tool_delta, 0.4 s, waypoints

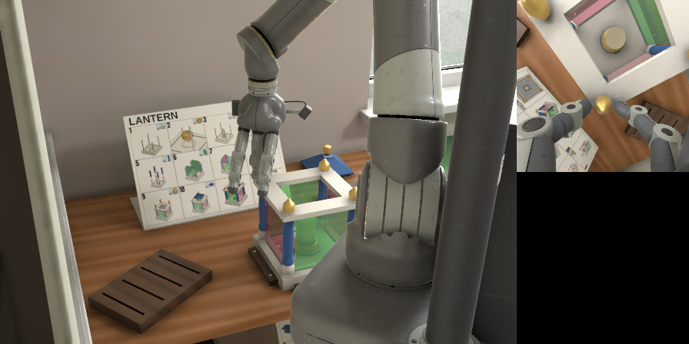R 6 589 1216, 0 100 0, -25 0 -97, 32, tips 0 -28 176, 30 125 157, 0 27 178, -30 125 157. Base. Camera 793, 0 44 90, 100 1 0

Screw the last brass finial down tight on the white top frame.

R500500501500499438501t500501500i500499501m500500500r500500500 B500500500
